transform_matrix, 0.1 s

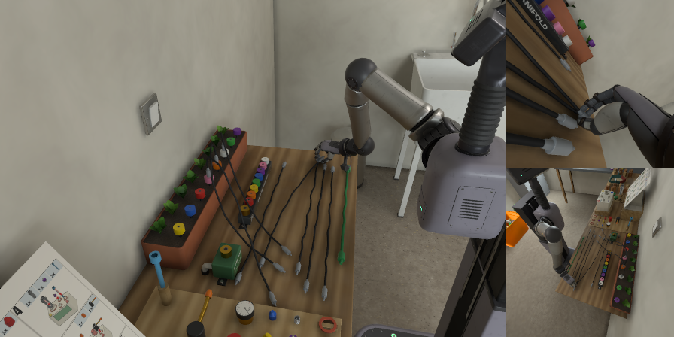R 402 -433 18, 33 -30 -90, 84 -35 43, 8, tips 12 29 104, 20 49 105, 6 51 105, -8 34 53. Base. Camera 325 809 808, 22 -80 -56, -97 -24 -5
matrix: 0.438 0.835 0.332 0.402 0.889 -0.348 -0.296 -0.433 -0.131 0.425 -0.896 0.018; gripper: 0.008; thumb: 0.012 0.029 0.104; index: 0.020 0.049 0.105; middle: 0.006 0.051 0.105; ring: -0.008 0.034 0.053
base: 0.000 0.000 0.000

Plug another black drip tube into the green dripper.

matrix: 0.438 0.833 0.337 0.401 0.892 -0.356 -0.280 -0.434 -0.114 0.423 -0.899 0.028; gripper: 0.000; thumb: 0.013 0.038 0.101; index: 0.019 0.043 0.103; middle: 0.005 0.047 0.103; ring: -0.008 0.035 0.052
